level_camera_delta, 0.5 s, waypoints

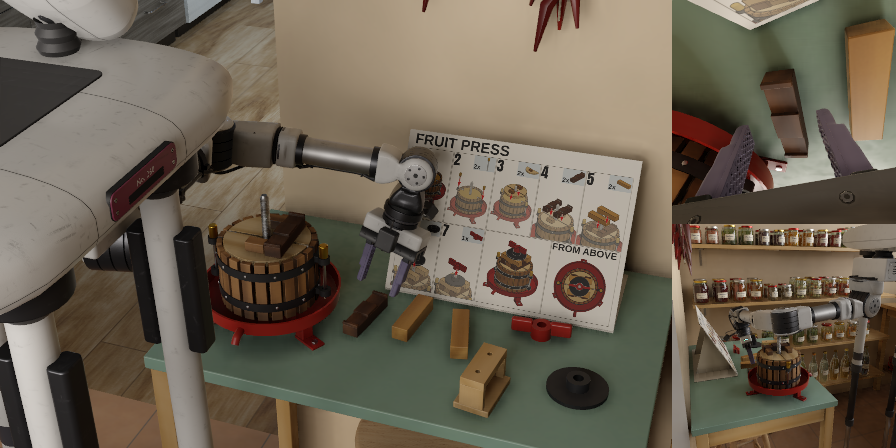R 50 1046 1555, -30 95 -11, 84 21 -50, 56. Base. Camera 1113, -1 51 86, 100 3 0

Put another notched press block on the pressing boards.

R485545493499500499500 B500500500
